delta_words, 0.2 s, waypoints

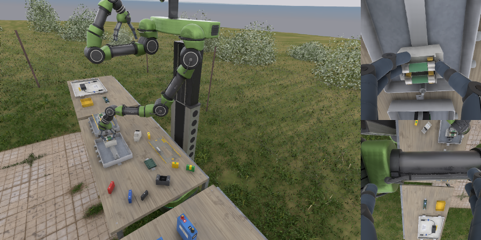R -356 167 1268, 0 100 0, -75 0 -66, 126, tips 0 -75 146, 12 74 147, -12 74 147. L -501 830 1020, 4 100 3, -93 5 -37, 40, tips 0 29 145, 12 -23 145, -12 -34 147. Base. Camera 1800, 2 54 84, 100 -4 0

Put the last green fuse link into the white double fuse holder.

R right 0 tipaway 0 L right 2 down 3 tipnear 1 tipleft 2 close 15t500495499i500500500m500510498 B500500500
